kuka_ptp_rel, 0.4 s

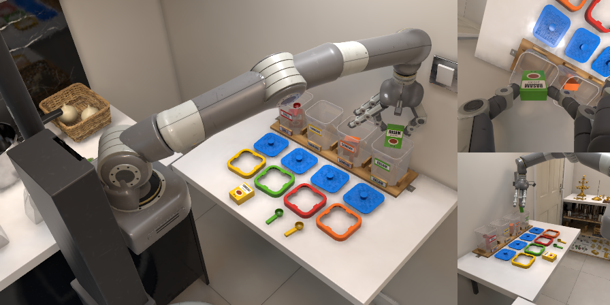R joints 36 67 34 44 -55 88 -151, 759 -289 209, 4 4 -100, -39 92 2, 45, tips 0 -35 176, 30 120 161, 0 33 178, -30 116 164. Torso joints 907. Camera -301 -829 1193, 46 58 -67, 71 -70 -11

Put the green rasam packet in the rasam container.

PTP_REL {A1 -0.95, A2 3.93, A3 -1.17, A4 -0.34, A5 -0.17, A6 -3.92, A7 1.88}
GRIP(30.1)
